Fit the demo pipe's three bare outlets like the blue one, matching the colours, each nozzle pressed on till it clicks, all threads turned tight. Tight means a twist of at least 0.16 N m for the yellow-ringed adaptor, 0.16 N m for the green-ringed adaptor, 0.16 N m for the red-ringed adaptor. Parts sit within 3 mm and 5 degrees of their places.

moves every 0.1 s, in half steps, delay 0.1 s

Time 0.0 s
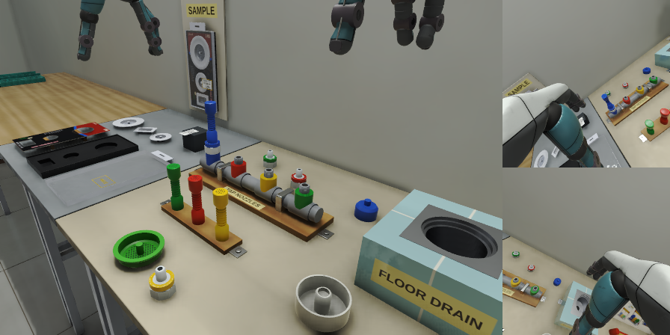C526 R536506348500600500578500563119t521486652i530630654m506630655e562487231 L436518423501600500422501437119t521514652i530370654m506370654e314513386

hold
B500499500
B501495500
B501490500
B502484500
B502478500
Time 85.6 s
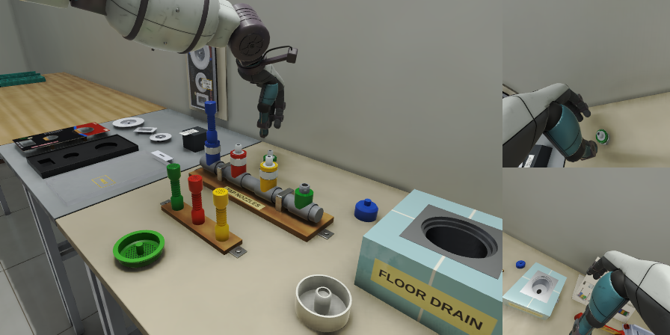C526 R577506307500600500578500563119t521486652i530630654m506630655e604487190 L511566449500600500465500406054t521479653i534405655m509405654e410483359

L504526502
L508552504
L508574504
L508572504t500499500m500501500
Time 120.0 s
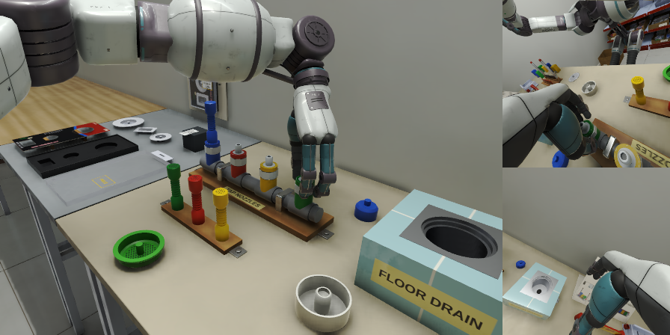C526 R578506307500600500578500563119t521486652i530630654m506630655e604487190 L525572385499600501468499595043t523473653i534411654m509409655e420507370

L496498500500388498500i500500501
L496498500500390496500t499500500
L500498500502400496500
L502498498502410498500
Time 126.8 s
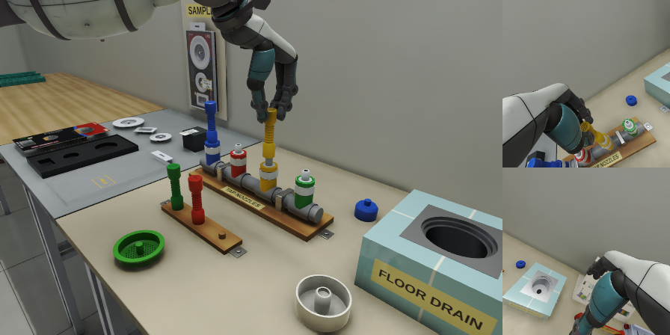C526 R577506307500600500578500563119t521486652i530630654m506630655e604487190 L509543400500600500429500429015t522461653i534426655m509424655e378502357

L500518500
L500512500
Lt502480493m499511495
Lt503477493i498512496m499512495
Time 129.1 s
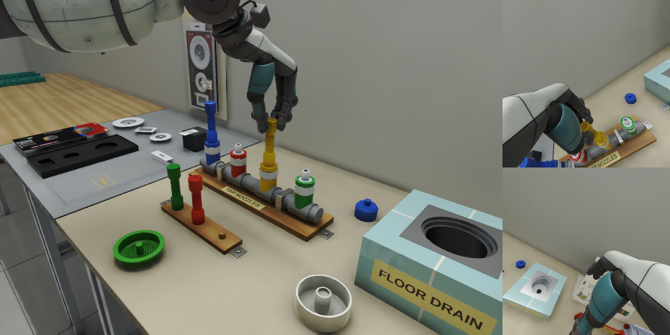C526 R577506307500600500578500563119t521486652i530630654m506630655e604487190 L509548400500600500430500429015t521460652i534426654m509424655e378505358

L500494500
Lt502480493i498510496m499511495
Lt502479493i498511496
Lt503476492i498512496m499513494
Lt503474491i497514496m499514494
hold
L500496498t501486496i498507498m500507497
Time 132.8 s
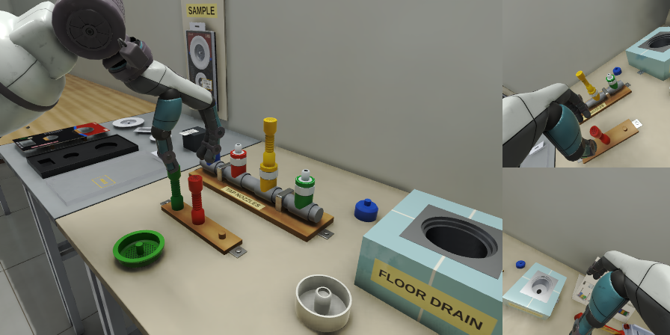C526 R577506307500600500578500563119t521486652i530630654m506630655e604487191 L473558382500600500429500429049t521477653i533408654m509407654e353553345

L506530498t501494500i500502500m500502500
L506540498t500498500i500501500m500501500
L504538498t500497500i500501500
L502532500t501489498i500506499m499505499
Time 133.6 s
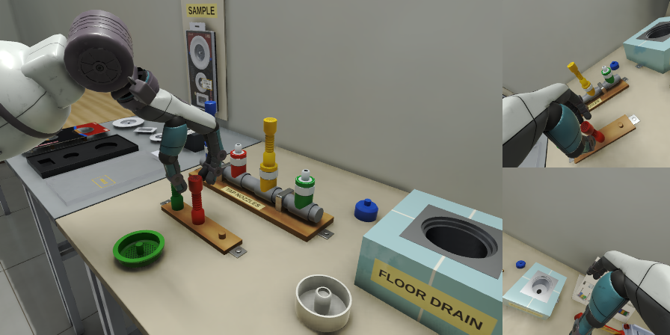C526 R577506307500600500578500563119t521486652i530630654m506630655e604487191 L474569382500600500429500429033t522468653i533415655m509414654e351558343

L500502500t500490500i500511500m500511500
Lt500495500i500502500m500505500
Lt501490497i499505498m500504498
Lt502480493i498509497m499508496
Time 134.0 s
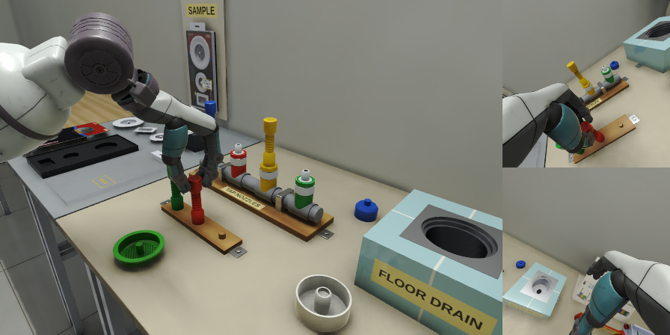C526 R577506307500600500578500563119t521486652i530630654m506630655e604487191 L474569381500600500429500429019t522461653i533422654m509421654e351558343

L500496500t502478492i498512496m499510495
L500488500t502480493
L500472500t502479493i499513496m500512496
L500454500
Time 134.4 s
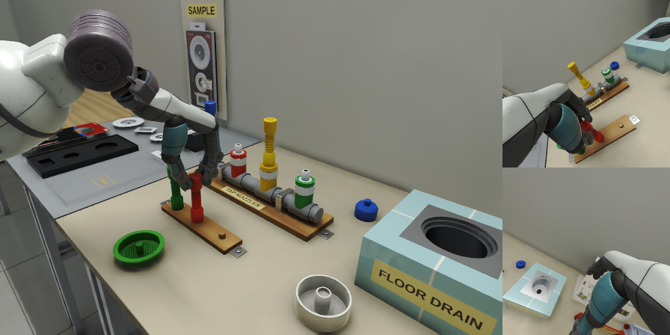C526 R577506307500600500578500563119t521486652i530630654m506630655e604487191 L474567381500600500429500429016t522459652i533423654m509422654e352557343

L502434504t502478492i498513496
L506416512t502477492m499512495
L515406528
L526410545t502476491i498513495
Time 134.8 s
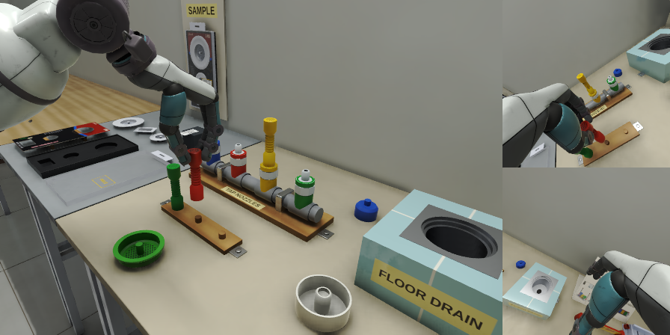C526 R577506307500600500578500563119t521486652i530630654m506630655e604487191 L476549385500600500429500430016t522459652i533423654m509422654e355546348

L534424563
L539438575
L541446581
L543448581
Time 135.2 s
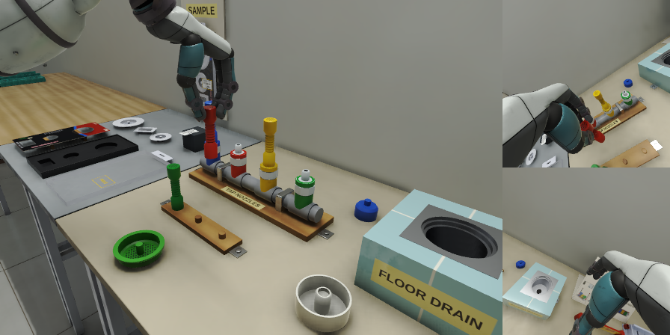C526 R577506307500600500578500563119t521486652i530630654m506630655e604487191 L483537398499600499429499430015t522459652i534423654m509422654e361525352

L543452579502498500500
L541460575
L532474563
L522492547
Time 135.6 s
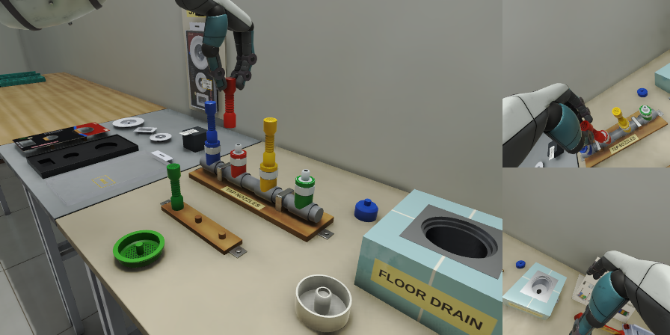C526 R578506307500600500578500563119t521486652i530630654m506630655e604487191 L491529412499600500429499429015t522459652i534423654m509422654e370508354

L513502528
hold
hold
L498500500
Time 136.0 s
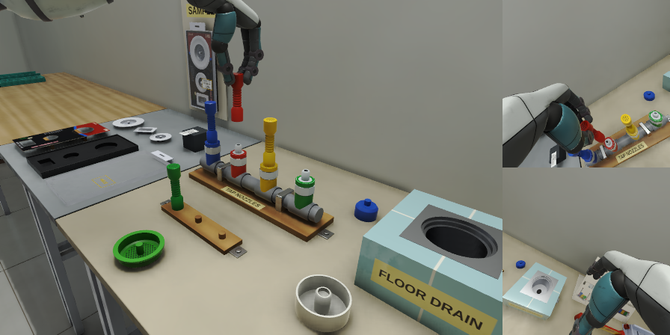C526 R577506307500600500578500563119t521486652i530630654m506630655e604487191 L492529416499600500430500429015t522459652i534423654m509422654e372506355

hold
L500504502
L502522502
L502540504e496528506
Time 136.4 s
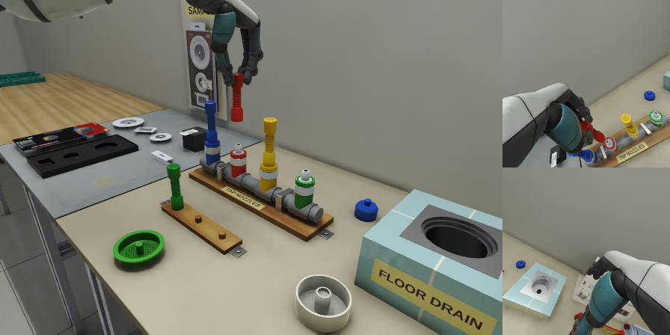C526 R577506307500600500578500563119t521486652i530630654m506630655e604487191 L492530416499600500430500429015t522459652i534423654m509422654e372506355

L502552502e492530504
L500552502
L500542500500500498500
L500532500
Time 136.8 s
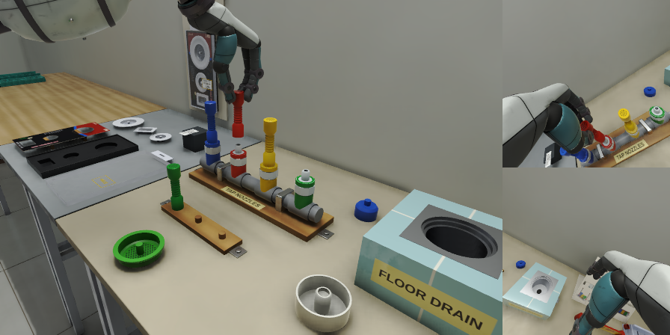C526 R577506307500600500578500563119t521486652i530630654m506630655e604487191 L492540417500600500430500429015t522459652i534423654m509422654e371512356

L500522500
L500518500
L500520500
L500518500
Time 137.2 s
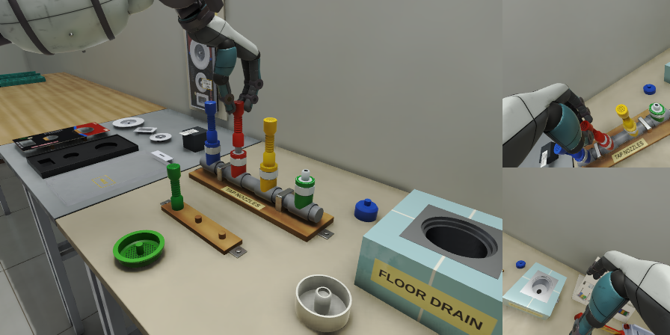C526 R577506307500600500578500563119t521486652i530630654m506630655e604487190 L493544417500600500430500429015t522459652i534423654m509422654e370514356

L500512500
L500508500i498513496m499513494
hold
hold
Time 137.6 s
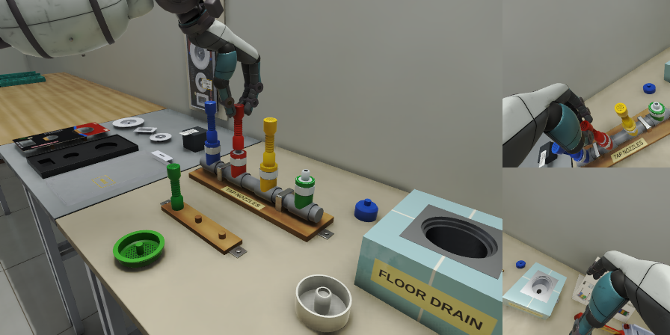C526 R577506307500600500578500563119t521486652i530630654m506630655e604487190 L493545416500600501430501429015t522458652i534423654m508423654e370514356

L498514500
L498520496
L498526496
L500528500
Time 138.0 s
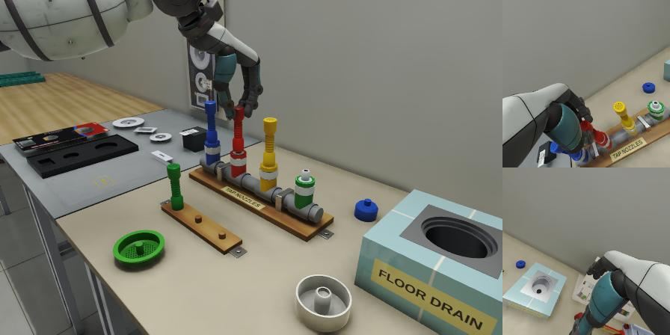C526 R577506307500600500578500563119t521486652i530630654m506630655e604487190 L493547416501600501430501429015t522458652i534423654m508423653e369515356

L500532502
L500534502t503476491m500511496
L498536502
L498534504
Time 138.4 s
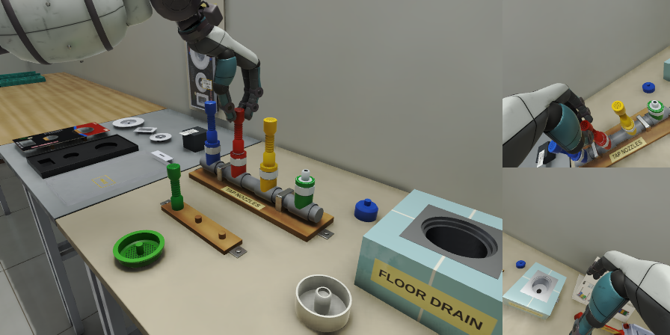C526 R577506306500600500578500563119t521486652i530630654m506630655e604487190 L493548416501600502430502429014t522458652i534423654m508423653e369516355

hold
hold
L500530502
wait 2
L500520502
L498510502
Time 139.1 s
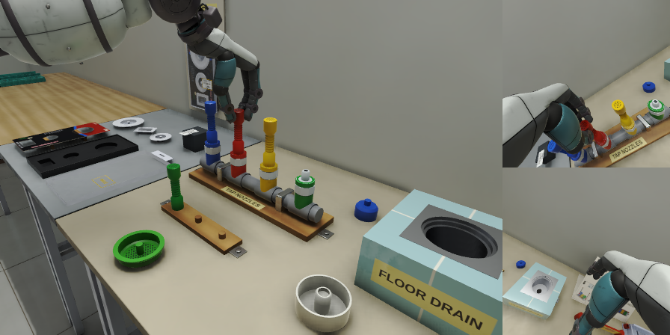C526 R577506306500600500578500563119t521486652i530630654m506630655e604487190 L492548416501600501430502429014t522458652i534423654m508423654e369516355

L500502502
L500498502
L500496500
L500494500
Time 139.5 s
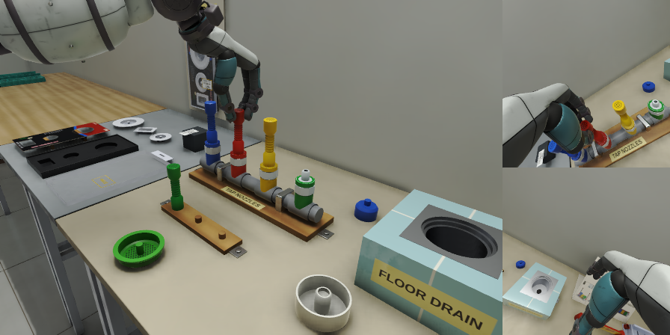C526 R577506307500600500578500563119t521486652i530630654m506630655e604487190 L492548416500600500430500429015t522458652i534423654m508423654e369515356

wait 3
L500498498t501488496i499507498m500506497
L500500498t500501500i500501500m500501500
Li500499500m500499500
hold
Lt500500499i500499500m500499500
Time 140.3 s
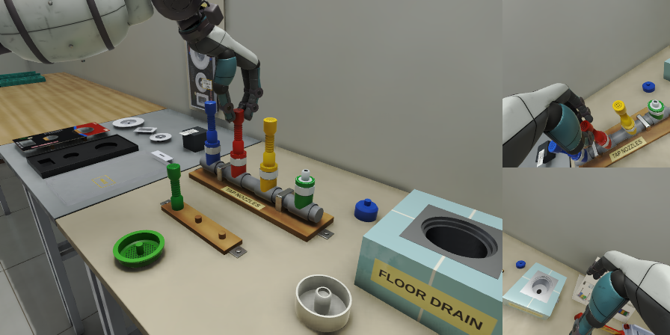C526 R577506307500600500578500563119t521486652i530630654m506630655e604487190 L492548416500600500430500429019t522460652i535421654m508421654e369515355

Li500499500m500499500
Lt500505500i500495500m500495500
Lt500511501i499490500m500489500
L500500500t500514502i499487500m501485500
L500496500t500511501i499491500m501491500
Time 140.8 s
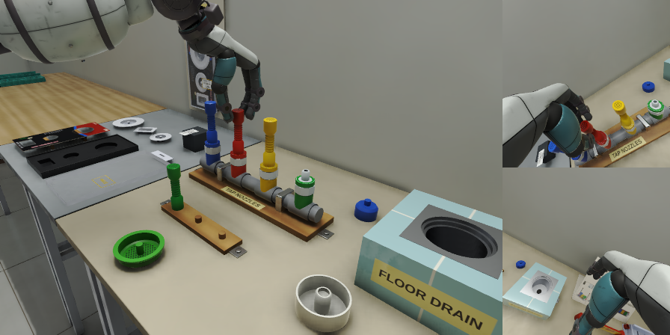C526 R577506307500600500578500563119t521486652i530630654m506630655e604487190 L492548416500600500430500429042t522472653i534410655m509408654e369515356

L500492500m501497500
L500484500
L500472500
L500450500
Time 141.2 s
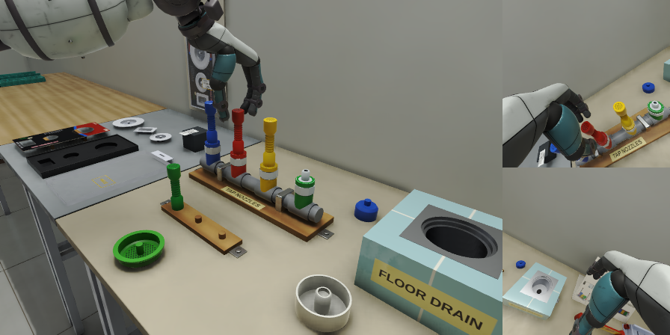C526 R577506307500600500578500563119t521486652i530630654m506630655e604487190 L492545416500600500430500429047t522475653i534408655m509408654e369514355

L490444492
L465456475
L439488460
L424528453
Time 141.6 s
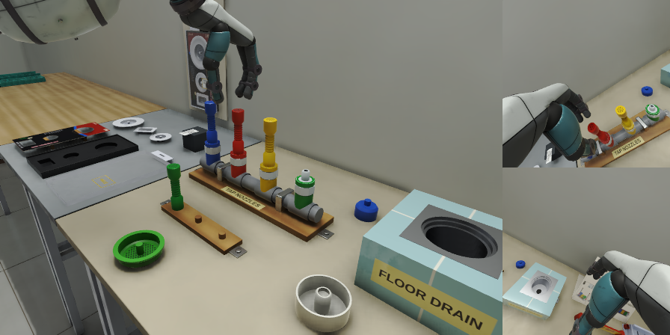C526 R578506307500600500578500563119t521486652i530630654m506630655e604487190 L487536412500600501430501429048t522476653i534408655m509408654e366517354

L420558449
L422572449
L424570449498502502500e457638465
L430566450
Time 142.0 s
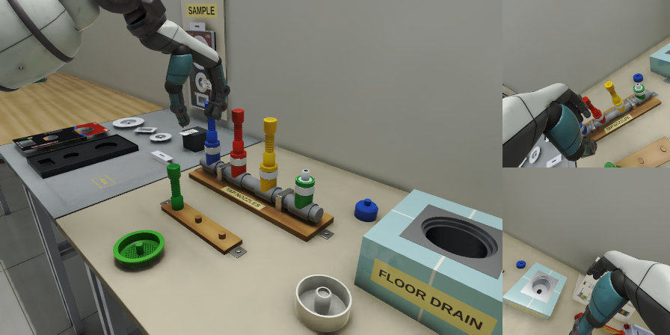C526 R577506307500600500578500563119t521486652i530630654m506630655e604487190 L471548402501600501430501429048t522476653i534408655m509408654e355544348

L436558456
L453544468
L469530479
L486514490
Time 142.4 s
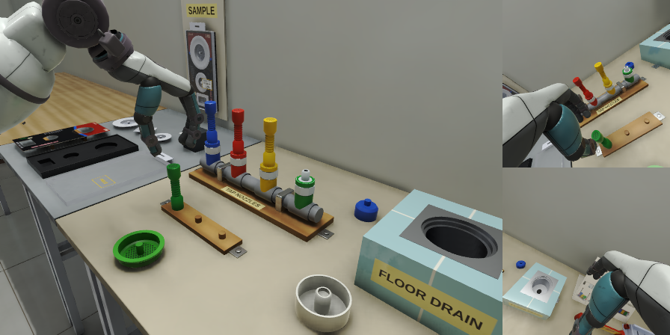C526 R577506307500600500578500563119t521486652i530630654m506630655e604487190 L461557395501600501429501429048t522476653i534408655m509408654e351562341

hold
hold
L500502500
hold
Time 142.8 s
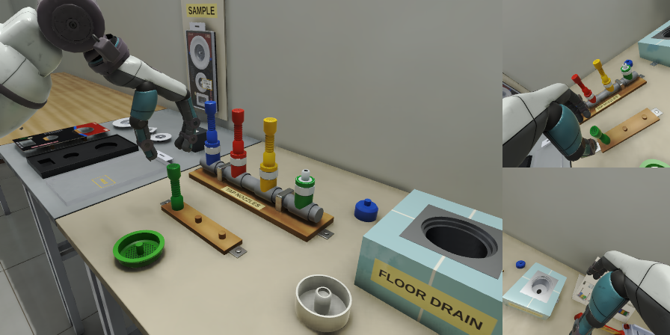C526 R577506307500600500578500563119t521486652i530630654m506630655e604487191 L460558394500600500429500429048t522476653i534408655m509408654e351563341

hold
L504516500t500499500
L506532498i500502500m500501500
L506540498t500497500i500501500
L504536500t500492499i500504499m500503499
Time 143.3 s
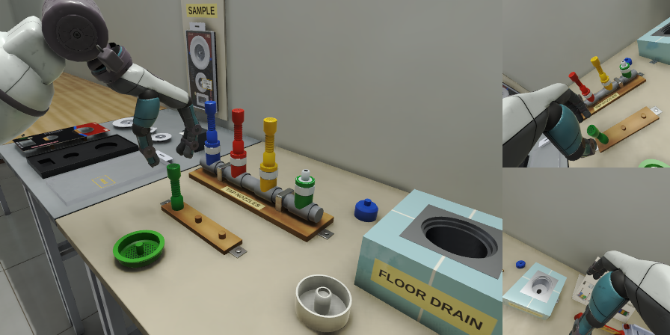C526 R577506307500600500578500563119t521486652i530630654m506630655e604487191 L461563394500600500429500429045t522474653i534409655m509408654e350565340

L502532500t500498500i500502500m500502500
L500526500t500497500i500505500m500505500
L500518500t500496501i500507501m500507501
L500510500t500491500i500510500m500510500
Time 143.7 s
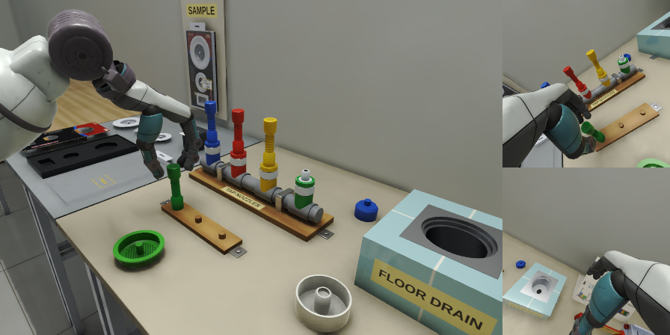C526 R577506307500600500578500563119t521486652i530630654m506630655e604487191 L461568394500600500429500429036t522470653i534414655m509413654e350568338

L500506500t500490500i500511500m500511500
Lt500490500i500511500m500511500
Lt500493498i499504499m500503499
Lt501484494i499507497m499506496
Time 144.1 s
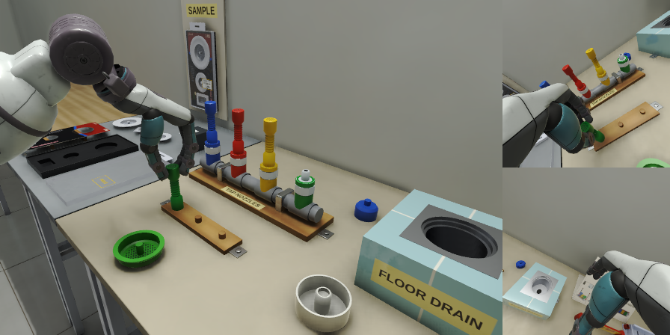C526 R577506307500600500578500563119t521486652i530630654m506630655e604487191 L461569394500600500429500429018t522462653i534423655m509423655e350568338

Lt503473489i498511495m499510494
L500496500t503475491
L500488500i498514495m499513495
L500472500
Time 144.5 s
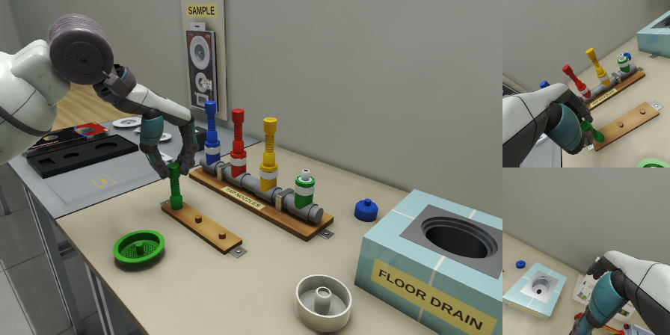C526 R577506307500600500578500563119t521486652i530630654m506630655e604487191 L461568394500600500429500429015t522459652i534424654m509423653e350568338

L500452500
L504430500t503476492
L514412498
L532406495
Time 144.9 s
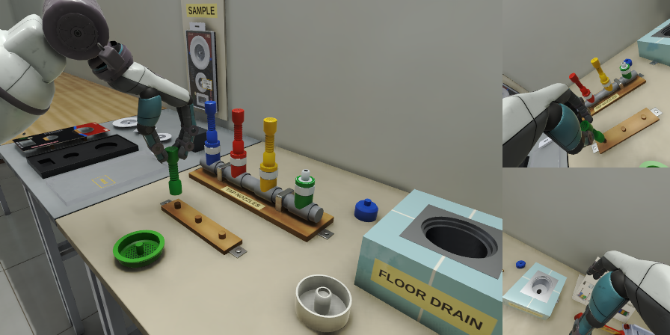C526 R577506307500600500578500563119t521486652i530630654m506630655e604487191 L462556394500600500429500429015t522459652i534424654m508424653e352560343

L554410490
L574428487
L590446485
L598460485
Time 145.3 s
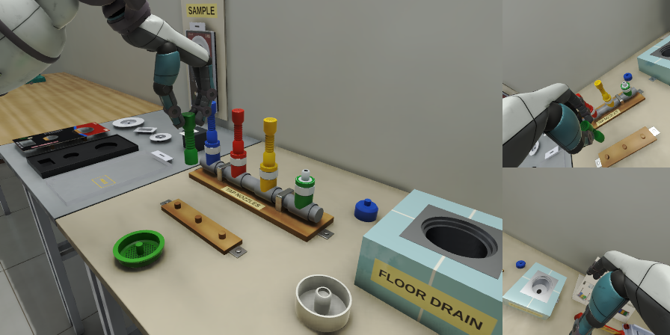C526 R577506307500600500578500563119t521486652i530630654m506630655e604487191 L476540392499600500429499429015t522459652i534424654m508424653e357536350

L602466485
L604468484
L604470484
L604472484502498498500e571394514
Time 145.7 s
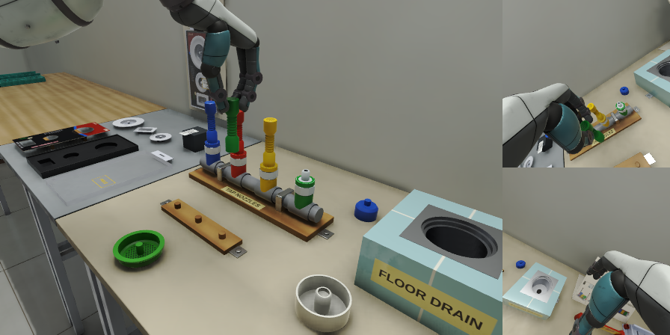C526 R577506307500600500578500563119t521486652i530630654m506630655e603487191 L496534389499600500429499430015t522459652i534424654m508424653e368510354

L603472482e578402511
L602476485e580414509
L594480487e576426505
L578492489e564446504
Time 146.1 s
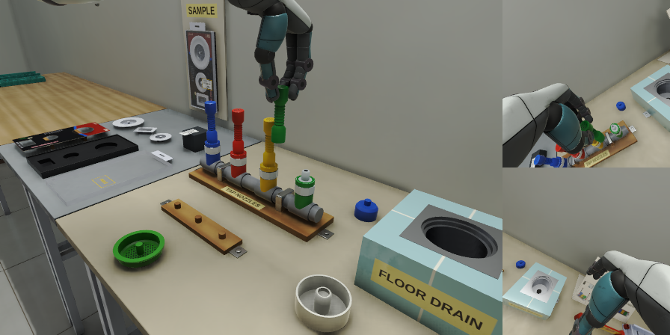C526 R577506307500600500578500563119t521486652i530630654m506630655e604487191 L516529385499600500430499429015t522459652i534424654m508424653e384491356

L554502492e544470504
L530510495
hold
hold
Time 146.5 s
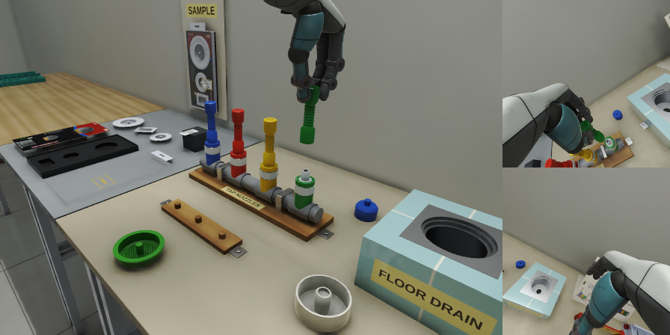C526 R577506307500600500578500563119t521486652i530630654m506630655e604487190 L524529384499600500429500429015t522459652i534424654m508424653e391487356

hold
hold
L502520502
L504540502
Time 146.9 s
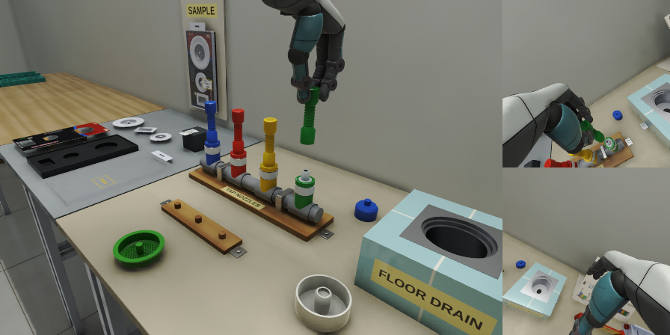C526 R577506307500600500578500563119t521486652i530630654m506630655e604487190 L524532384500600500430500429015t522459652i534424654m508424653e391487356

L502554502
L500548500
L498542500
L500532500
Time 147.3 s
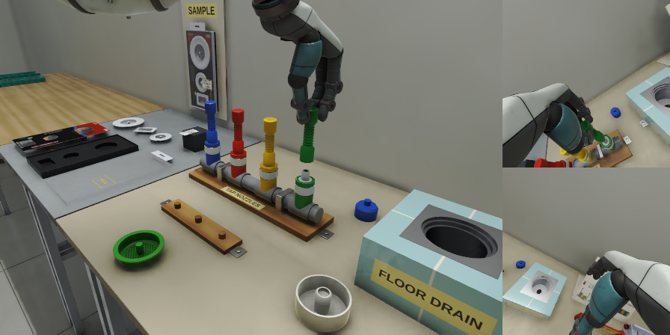C526 R577506307500600500578500563119t521486652i530630654m506630655e604487190 L524540384500600500430500429015t522459652i534424654m508424653e390490358

L500524500
L500518500
L500518500
L500518500
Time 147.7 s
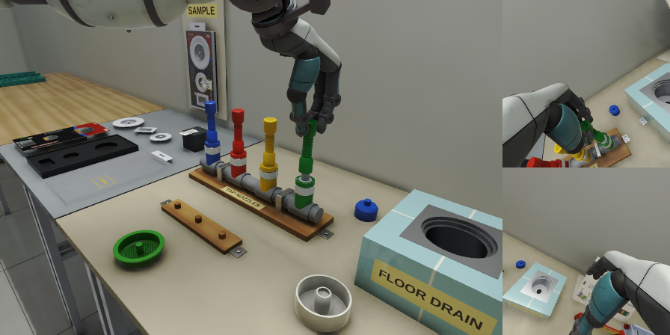C526 R577506307500600500578500563119t521486652i530630654m506630655e604487190 L525545384500600500429500429015t522459652i534424654m508424653e390492358

L500512500
L500506500
Lt502476491i497514495m500511495
hold
hold
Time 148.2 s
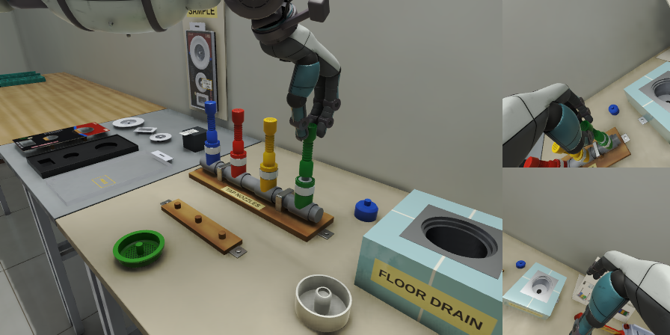C526 R577506307500600500578500563119t521486652i530630654m506630655e604487190 L525545384500600501429500429015t522459652i534424654m508424653e390492358

L500512502
L500518502
L500524502
L500528502
L500530500
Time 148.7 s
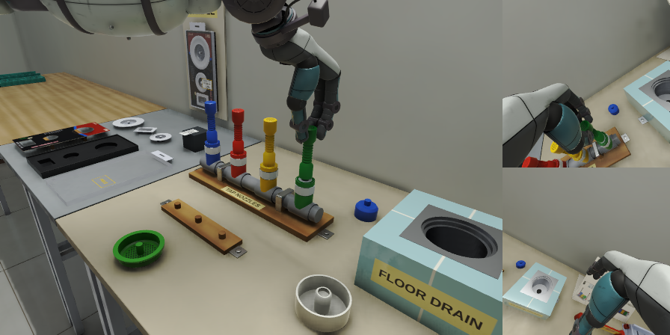C526 R577506307500600500578500563119t521486652i530630654m506630655e604487190 L525547384500600501429501429015t521459652i534424654m508423653e390493359

L500532502
L498534502i498513496
L498534504
hold
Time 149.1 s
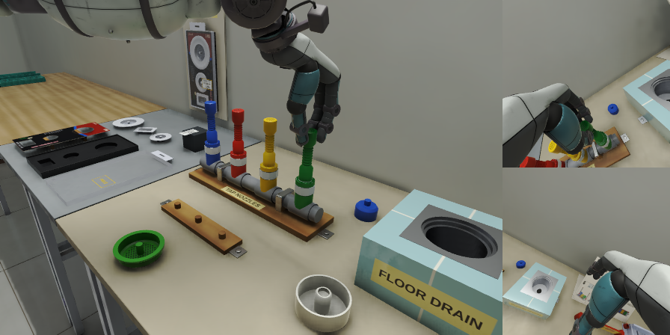C526 R577506306500600500578500563119t521486652i530630654m506630655e604487190 L525548384501600501429501429015t521459652i534424654m508423653e390493359

L500528502
hold
hold
L500518502
L500510500
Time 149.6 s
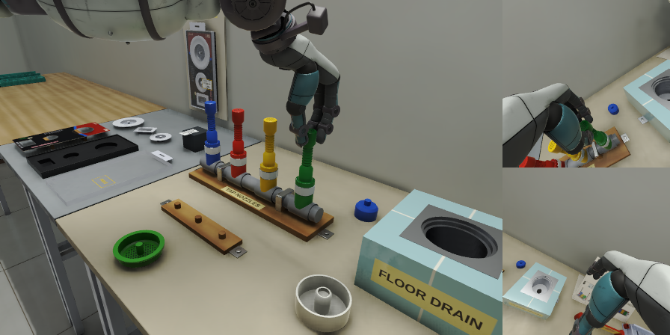C526 R577506306500600500578500563119t521486652i530630654m506630655e604487190 L525548384501600501430501429015t521458652i534424654m508423653e390493359

L500504500
L500498500
L500496500
L500496500
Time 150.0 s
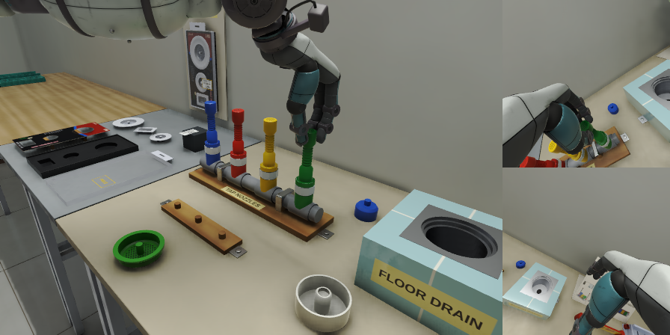C526 R577506307500600500578500563119t521486652i530630654m506630655e604487190 L525548384500600500430500429015t521459652i534424654m508423653e390493359

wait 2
L500498498t501488496i499507498m500506498
L500500498t499500500i500501500m500501500
Lt500501500i500499500m500499500
hold
L500502498t500500499i500499500m500499500
Lt500501500i500499500m500499500
Lt500505500i500495500m500495500
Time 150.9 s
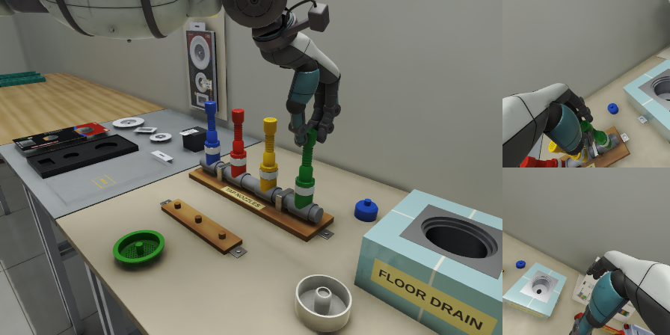C526 R577506307500600500578500563119t521486652i530630654m506630655e604487190 L525548384500600500430500429020t521461652i535421655m508420654e390492358

Lt500510501i499489500m500489500
Lt500513501i499486500m501484500
L500498500t500511501i499491500m501490501
L500494500m501497501
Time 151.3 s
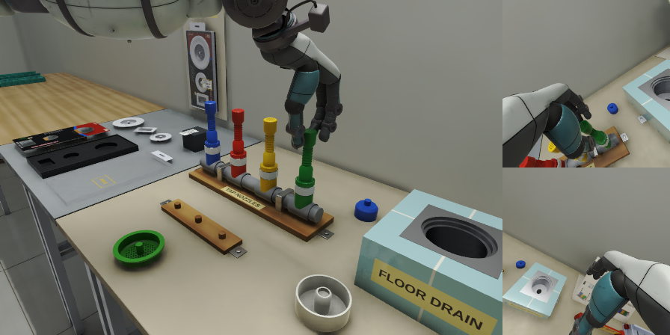C526 R577506307500600500578500563119t521486652i530630654m506630655e604487190 L525548384500600500429500429046t521473653i534408655m509406654e390492358

L500488500e502500500
L500480500e502500500
L498464498
L494444494
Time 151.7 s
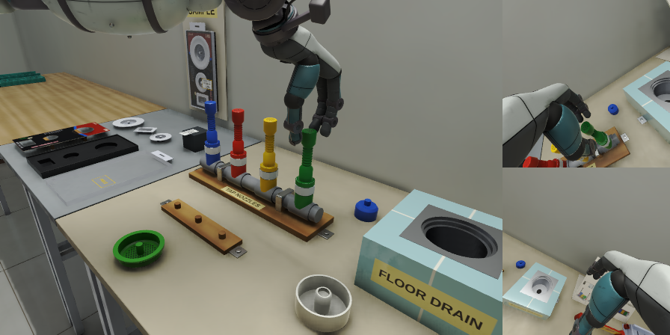C526 R577506307500600500578500563119t521486652i530630654m506630655e604487190 L525544384500600500429500429048t521476653i534408655m509407655e390492358

L473430477
L451426460
L432430444
L424432441
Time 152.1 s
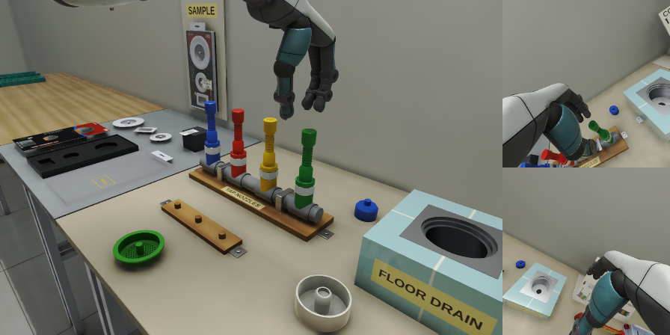C526 R577506307500600500578500563119t521486652i530630654m506630655e604487190 L515528375501600501430501429048t521476653i534408655m509407655e383492355

L426440440t501504500i500497500m500497500e447526486
L430448442t501506500i500494500m500494500e454528488
L444466452e466524491
L459486465
